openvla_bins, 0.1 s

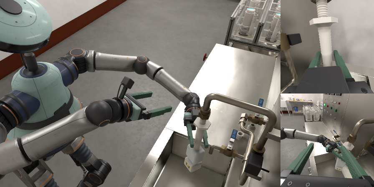R 57 26 808, 71 -11 69, 64 50 -58, 80. L 205 177 882, -4 65 -76, -100 -3 2, 38. Camera 1150, 1 -76 -65

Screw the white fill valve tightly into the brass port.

128 128 128 128 128 128 255 128 128 128 128 127 127 63
